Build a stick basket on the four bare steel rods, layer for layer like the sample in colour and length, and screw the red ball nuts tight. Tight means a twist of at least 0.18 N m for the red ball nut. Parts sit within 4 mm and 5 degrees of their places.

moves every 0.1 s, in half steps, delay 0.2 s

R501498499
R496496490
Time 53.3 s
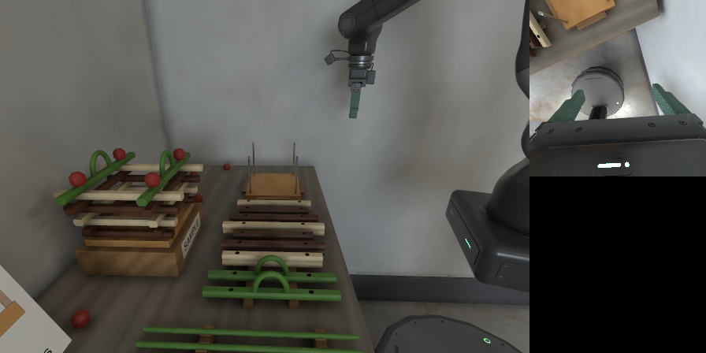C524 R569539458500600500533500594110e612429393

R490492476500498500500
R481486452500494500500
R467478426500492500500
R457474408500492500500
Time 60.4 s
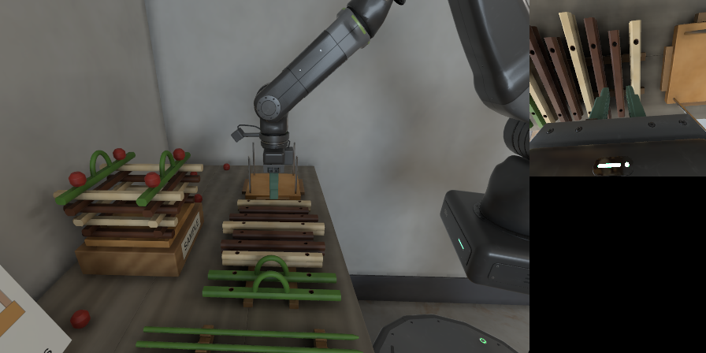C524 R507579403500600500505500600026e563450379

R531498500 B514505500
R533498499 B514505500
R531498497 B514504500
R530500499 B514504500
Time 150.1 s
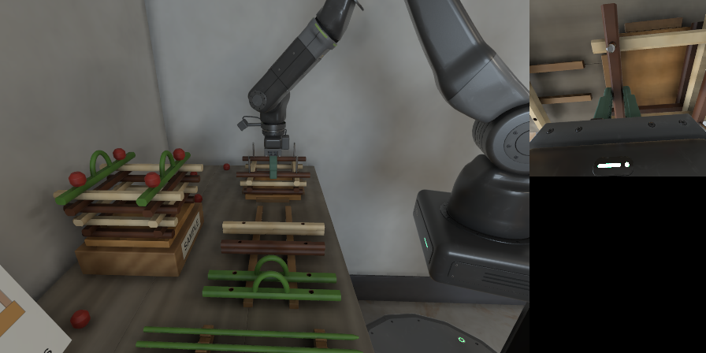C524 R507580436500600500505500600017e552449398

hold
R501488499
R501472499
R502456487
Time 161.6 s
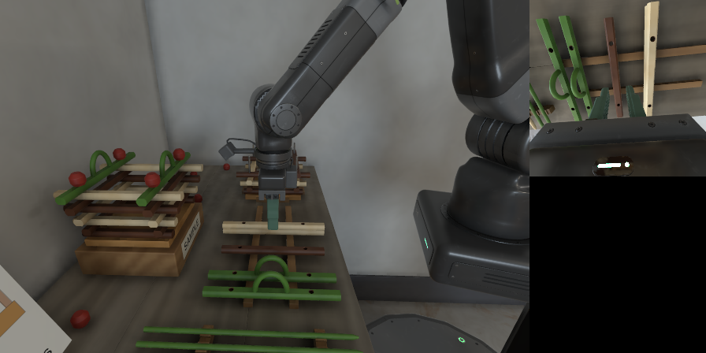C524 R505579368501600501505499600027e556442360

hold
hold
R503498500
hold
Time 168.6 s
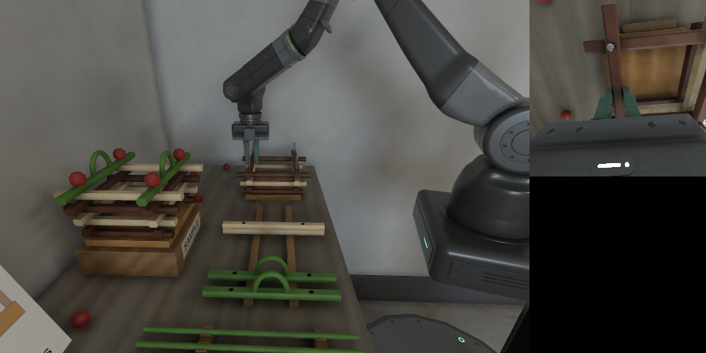C524 R490577454500600500600500495017e545459407

R501498499500500500510
hold
hold
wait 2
R501496499
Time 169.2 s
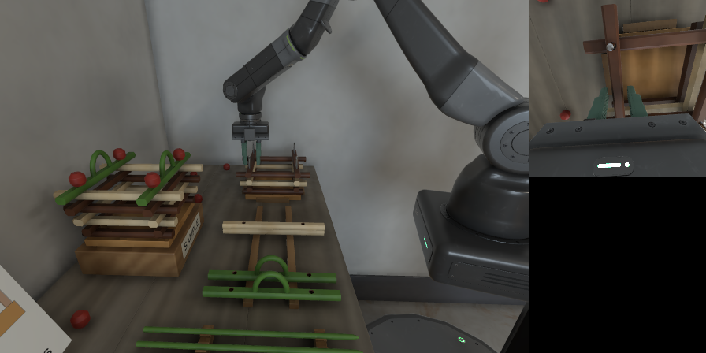C524 R490577454500600500600500495031e545459407

R501484499
R501468499500498500500
R504444487500486500500
R507428470500470500500
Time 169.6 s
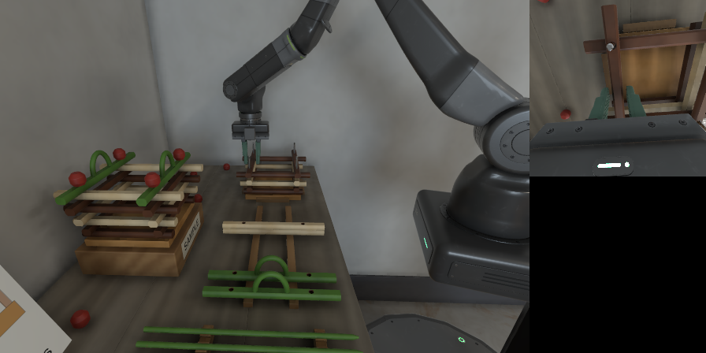C524 R490575454500600500600500495027e545458407

R515434438500454500500
R522450411500442500500
R525470397500434500500
R525486391500430500500
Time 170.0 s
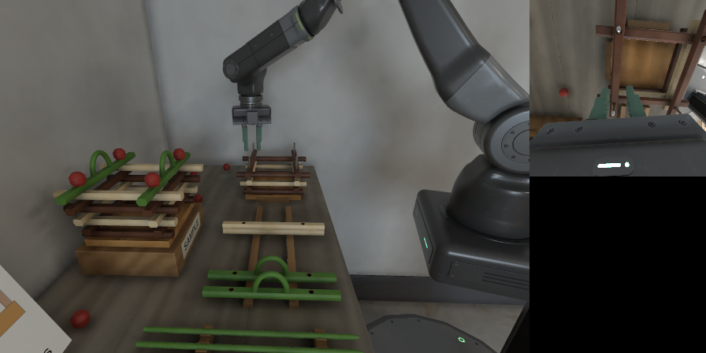C524 R492562447500600500599500517027e552450400

R525500391500430500500
R526508393500430500500
R528518394499430499500
R528524394499430499500
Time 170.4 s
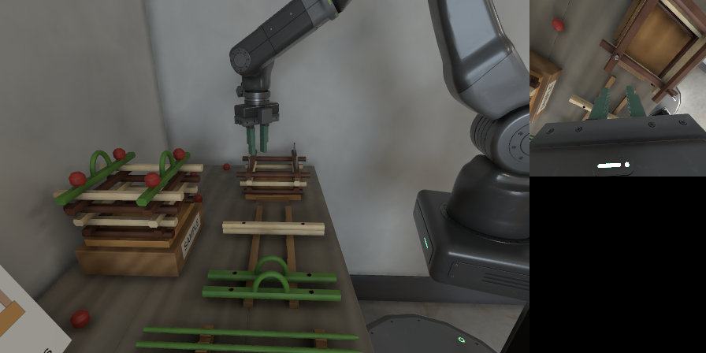C524 R497558423499600500576500565027e559441387

R526534396500432500500
R525542400500438500500
R520554415499452499500
R516560436499466499500
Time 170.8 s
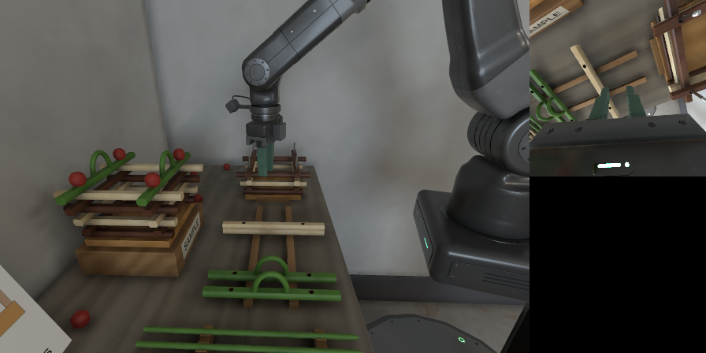C524 R502564399500600501532500595027e561438376

R509550466499482501500
R504536490
R503518500
hold
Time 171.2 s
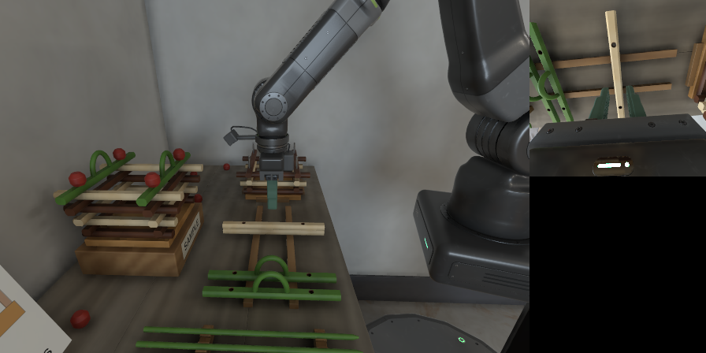C524 R505576385500600500505500600027e556441369

R503498500500500500500
hold
hold
hold
R501498501
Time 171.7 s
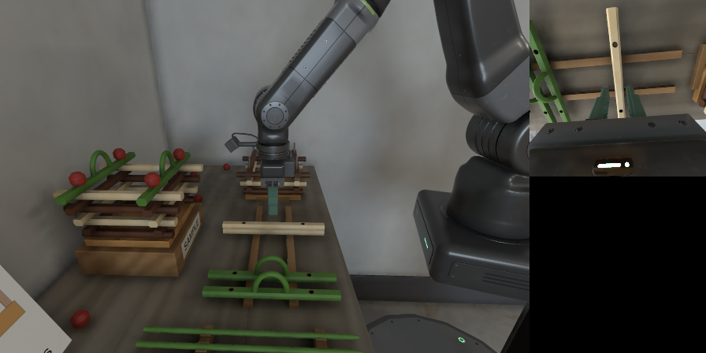C524 R506579385500600500505500600027e554443369

R503498503
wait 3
R501512501
R501528501
R503544500
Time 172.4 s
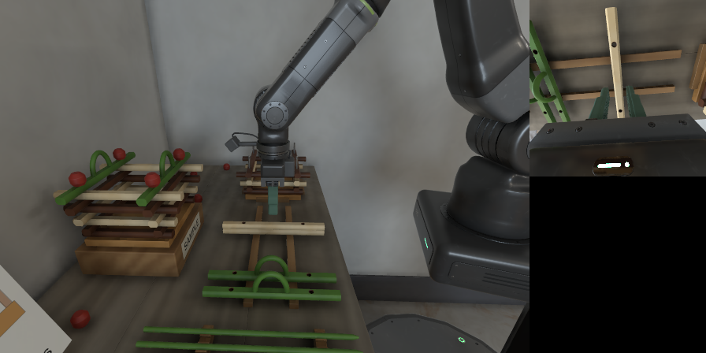C524 R506579385500600500505500600027e554443369

R501550499
R503542500
R501526501
R501510501
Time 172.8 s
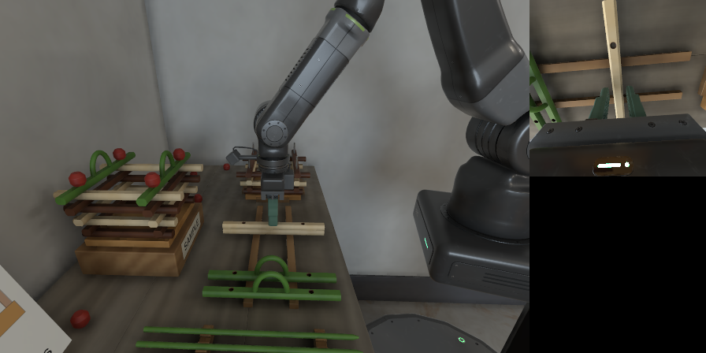C524 R506588385500600500505500600027e547448369

R503502500
hold
R501498499500500500482
hold
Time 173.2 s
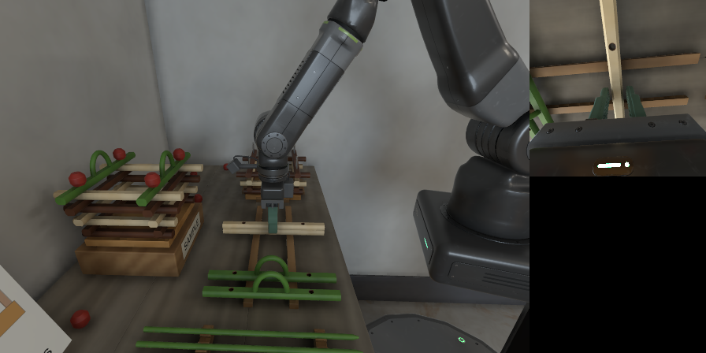C524 R506591386500600500505500600027e544450369

R501500501
hold
hold
hold
hold
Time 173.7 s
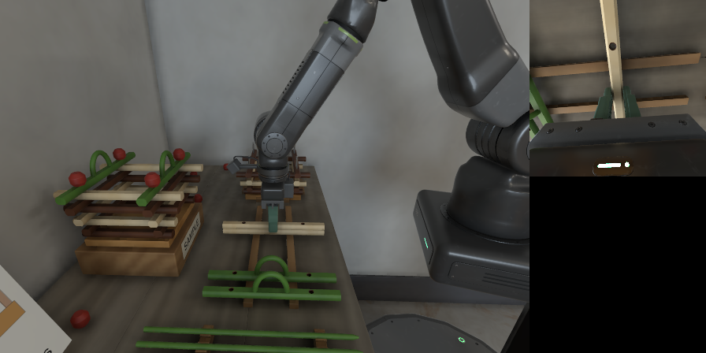C524 R506592386500600500505500600017e544450369

hold
R501480499
R501458504
R503432520
R503414542
R504414569
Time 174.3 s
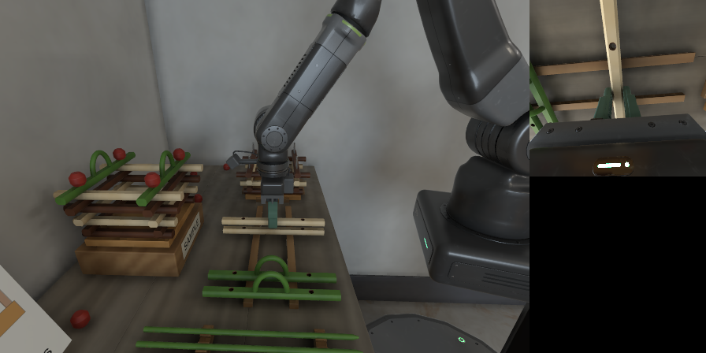C524 R506587386500600500505500600017e547447370

R505424593
R505438608
R503448615
R505456619
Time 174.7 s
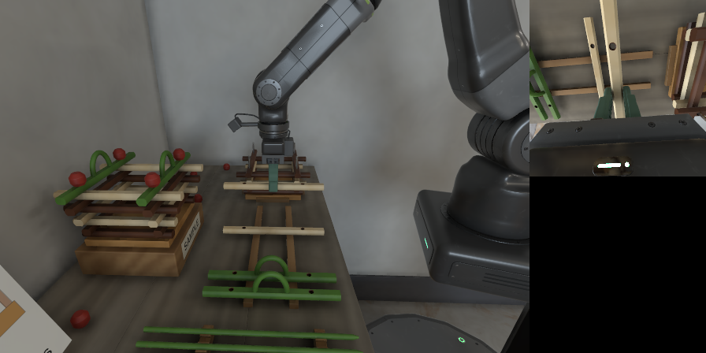C524 R506569400500600500505500600017e560439377

R506464620
R505470622
R505476622
R503482623
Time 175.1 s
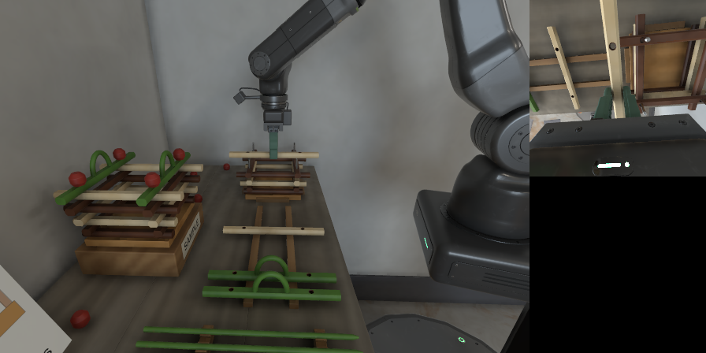C524 R507559426500600499505501600017e564438389

R505492622
R506504617
R505514605
R502524571
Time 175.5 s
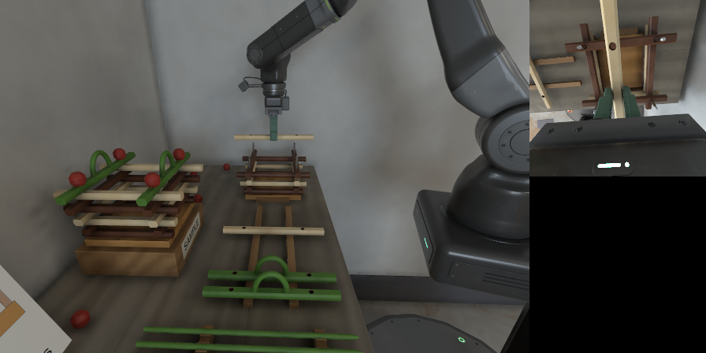C524 R508556454500600499505501600017e562443402

R501526533
R500516508
hold
hold
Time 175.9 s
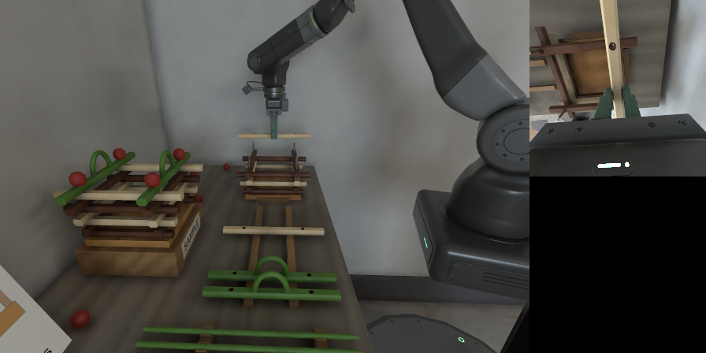C524 R509560471500600500505500600017e559450412

R503498497
hold
R501504499
R500512497
R500518497
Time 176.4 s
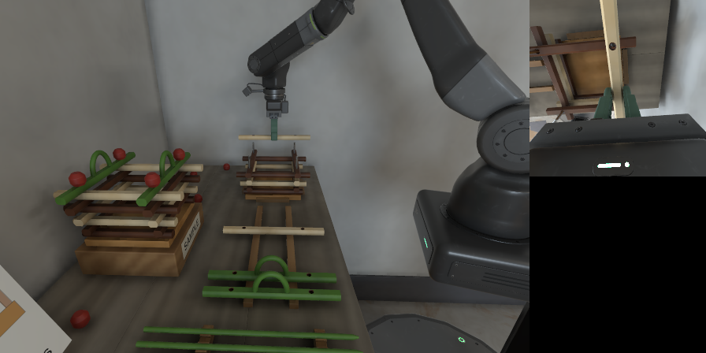C524 R509561471500600500505500600017e559450413

R500520497
R501530499
R501538499
R501534499
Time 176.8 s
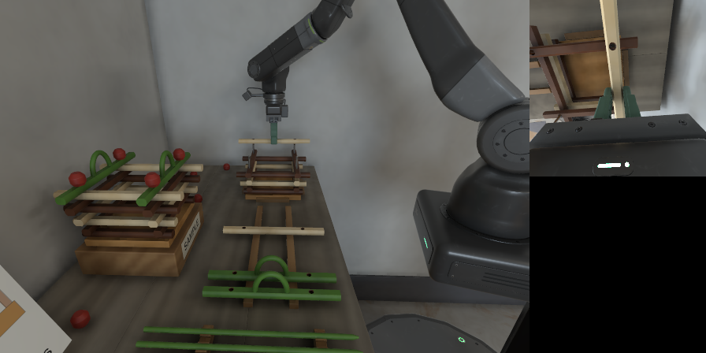C524 R508565471500600500505500600017e557452414

R501522499
R501510499
R501502499
hold
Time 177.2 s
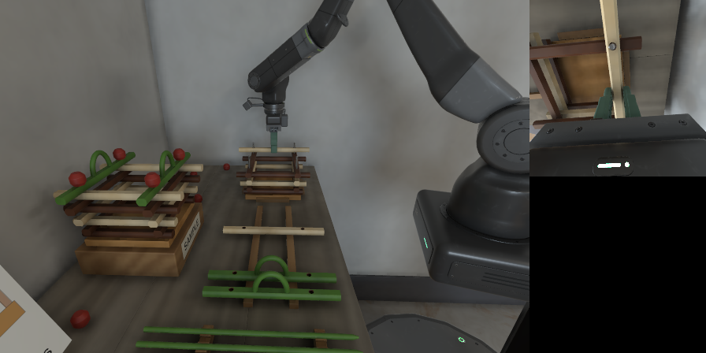C524 R509573471500600500505500600017e555455416

hold
hold
hold
R501498496
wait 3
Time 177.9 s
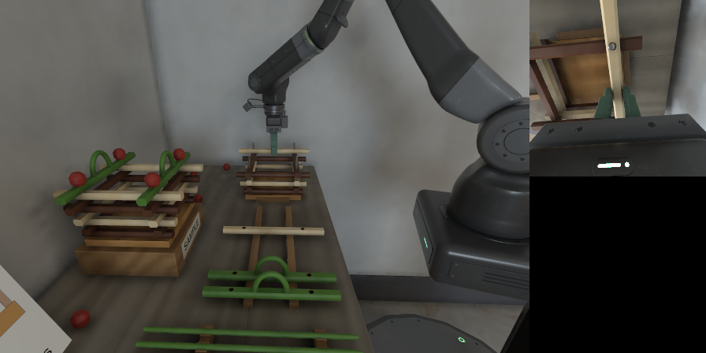C524 R509573471500600500505500600017e554455416

R500498497500500500514
R500498497500500500510
hold
hold
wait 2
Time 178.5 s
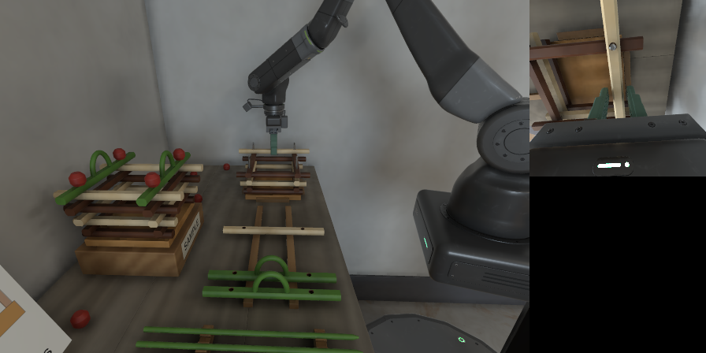C524 R508573470500600500505500600031e554455416

R501490499
R501476499
R501462490
R502454479
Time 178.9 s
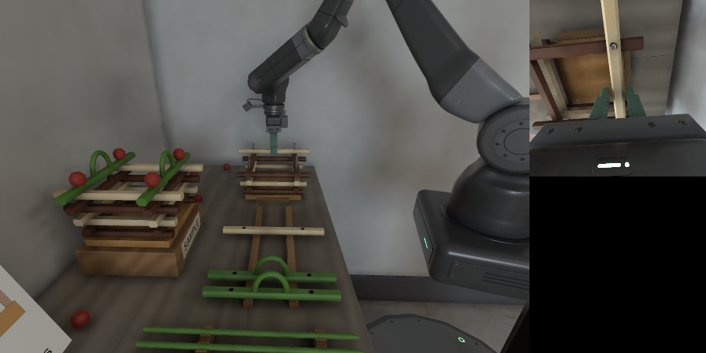C524 R508572470500600500505500600027e555455415

R500456452
R499466417
R498478393
R497490385
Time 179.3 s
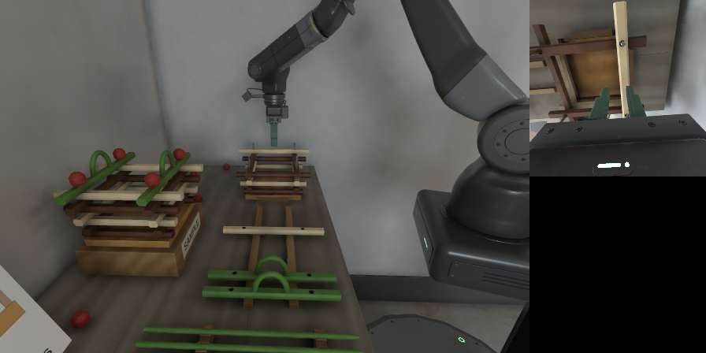C524 R508564465500600500505500600027e558449410

R498500384
R498506384
R498510384
R499514385
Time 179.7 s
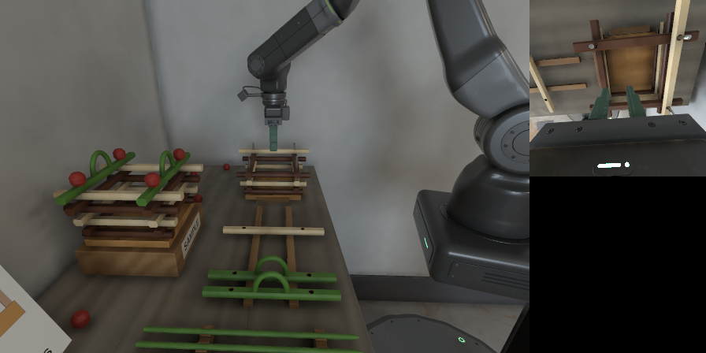C524 R507561441500600500505500600027e561442396

R498518387
R498522387
R498528390
R498534393
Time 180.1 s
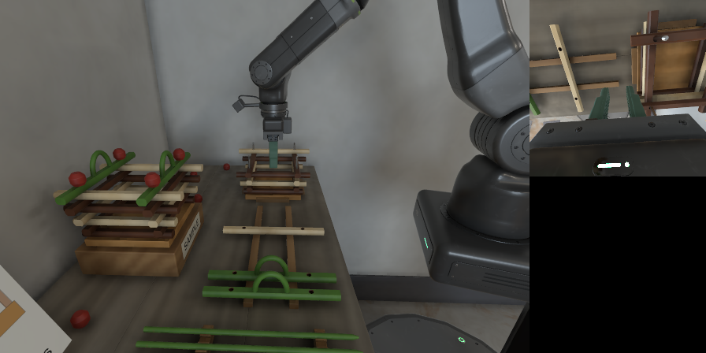C524 R507565415500600501505499600027e562439384

R498542404
R501552424
R502552451
R502542479
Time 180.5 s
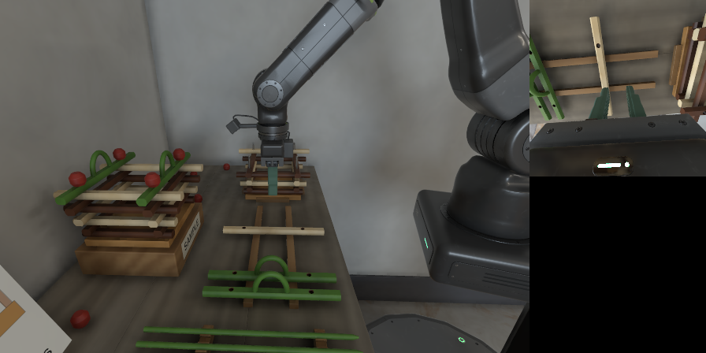C524 R506572392500600501505499600027e558440372

R500526497
R501510501
hold
hold
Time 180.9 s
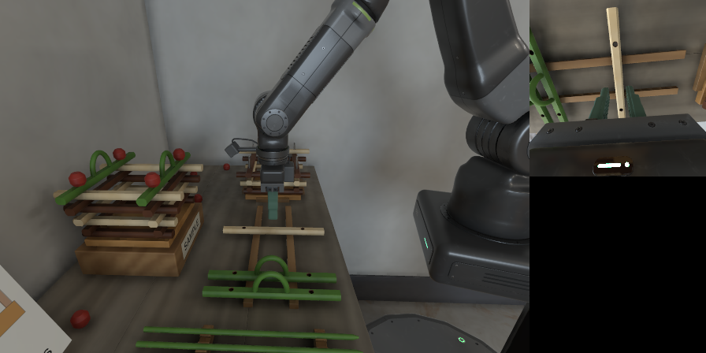C524 R506582385501600500505500600027e551444369

hold
hold
R503500503
hold
R501498501
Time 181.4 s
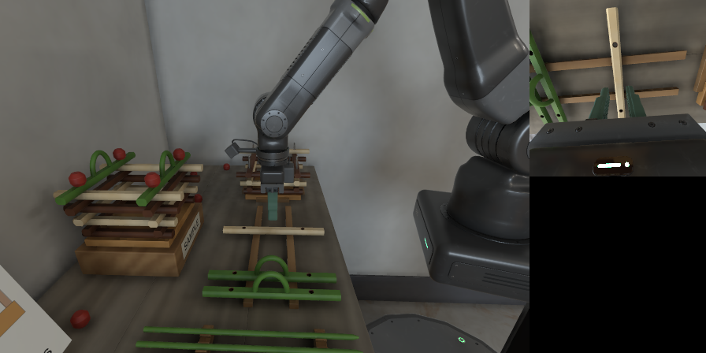C524 R505582385500600500505500600027e551445369

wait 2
R503512500
R503528500
R500544500
R500550500
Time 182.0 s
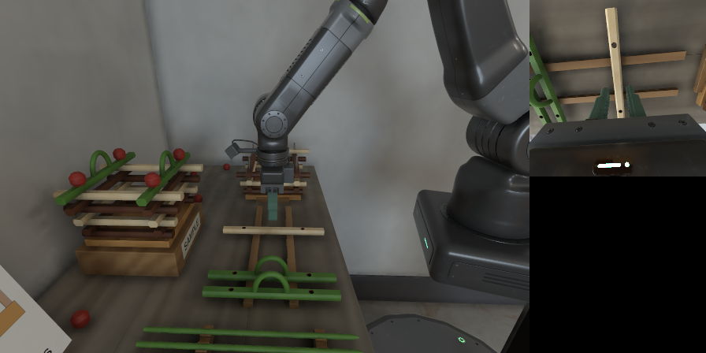C524 R506583385500600500505500600027e550445369

R503542500
R503526500
R503510500
R503502500
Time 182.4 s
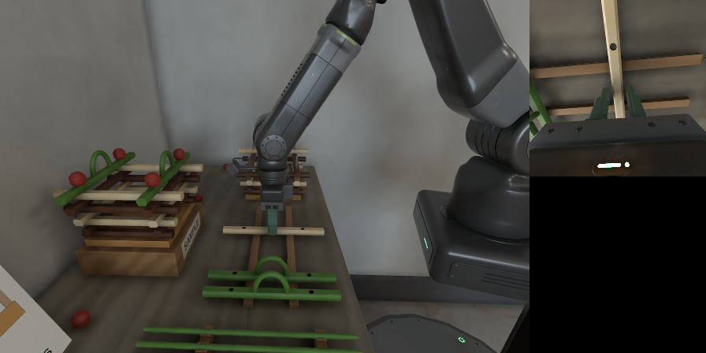C524 R505593385501600500505500600027e543452369

hold
R501500501500500500483
hold
R500498500
hold
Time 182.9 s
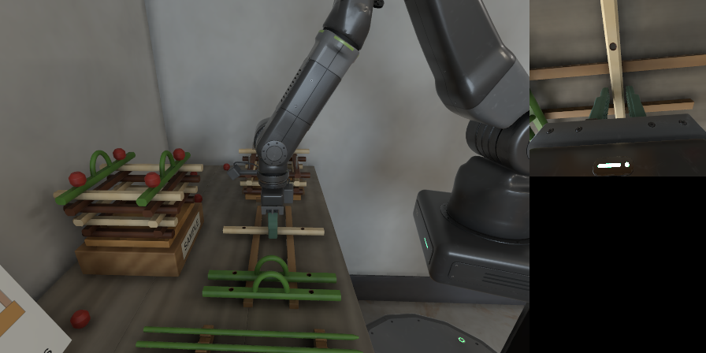C524 R506595385500600500505500600027e542453369

hold
hold
R503498500
hold
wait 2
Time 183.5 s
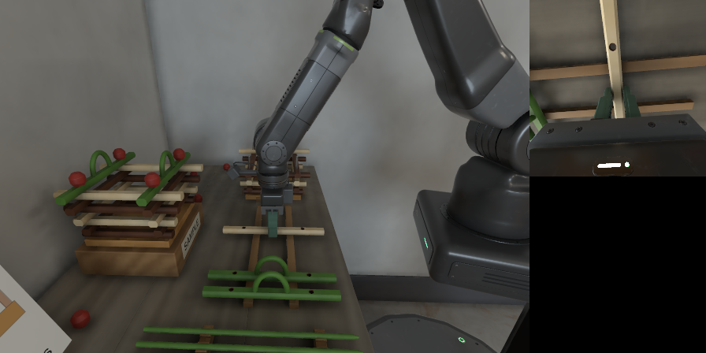C524 R506595385500600500505500600017e542453369

R501482501
R501462504
R504436518
R503416537
R502412562
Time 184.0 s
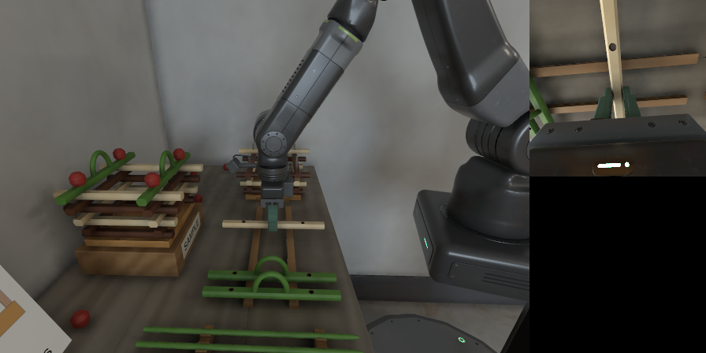C524 R505589386500600500505500600017e545450369

R504416583
R504424595
R503432600
R503440606
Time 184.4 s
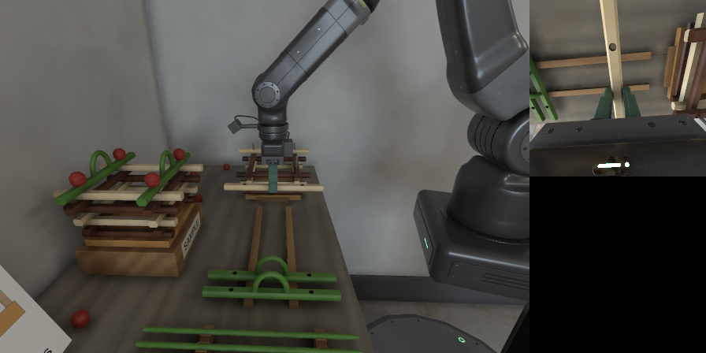C524 R506570401500600500505500600017e558440376

R503450609501500501500
R505470602
R505490588
R502510557
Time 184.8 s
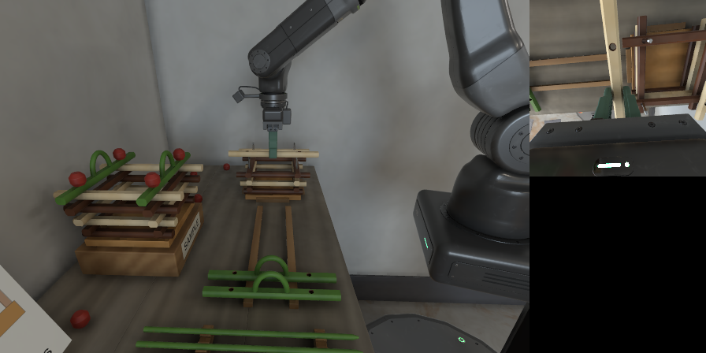C524 R507558425500600500505500600017e565438386

R500520525
R501516507
hold
hold
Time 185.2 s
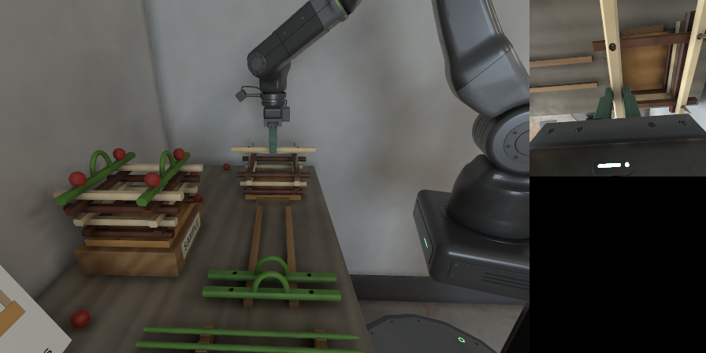C524 R507561436500600500505500600017e562440393

hold
hold
hold
R500498497
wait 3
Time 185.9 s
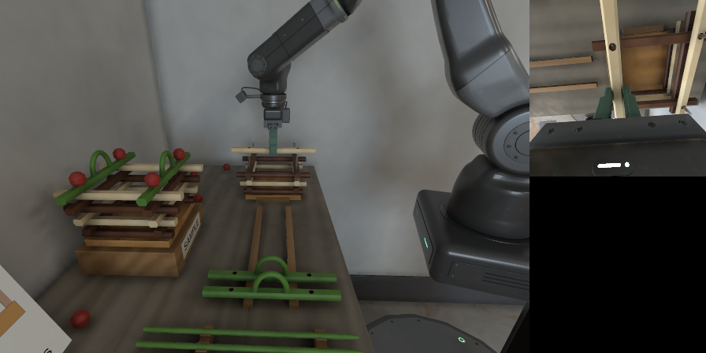C524 R507561436500600500505500600017e562441393

R501506499
R501514499
R500518500
R500522500
R501532499
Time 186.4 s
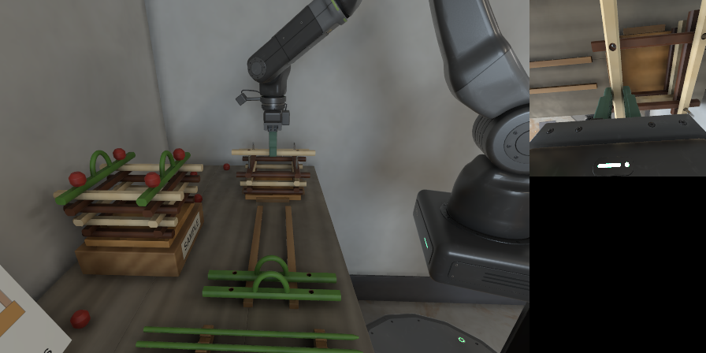C524 R507563436500600500505500600017e561441394

R501538499
R501534499
R501522499
R501510499
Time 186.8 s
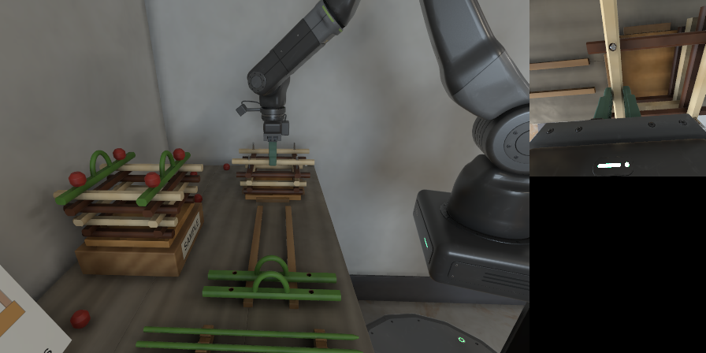C524 R507571436500600500505500600017e557444396

hold
hold
R501500499500500500515
R501500499500500500510
hold
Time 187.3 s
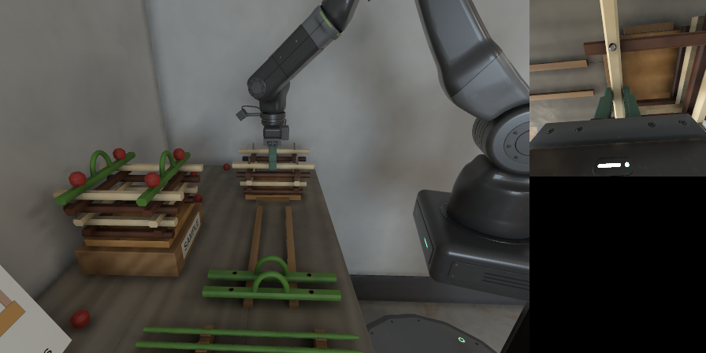C524 R507573436500600500505500600017e555446396

R501498499
R503496500
R503482500
R501468496
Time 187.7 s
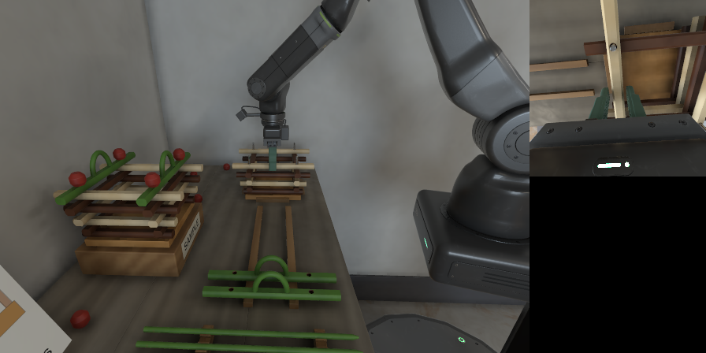C524 R507573436500600500505500600027e555446396

R500456483
R500452466
R501458432
R499470402
